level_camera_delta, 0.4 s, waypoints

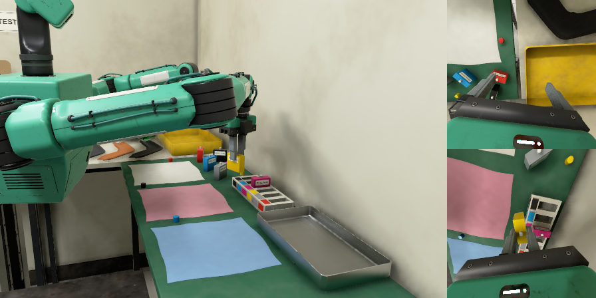R 48 300 1090, 0 100 0, 75 0 66, 21. L -142 281 1525, 0 100 0, -11 0 99, 110. Base. Camera 428, 1 25 97, 100 -2 0

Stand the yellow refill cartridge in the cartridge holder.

R534500485500450500495 L500500500500500500500 B500500500
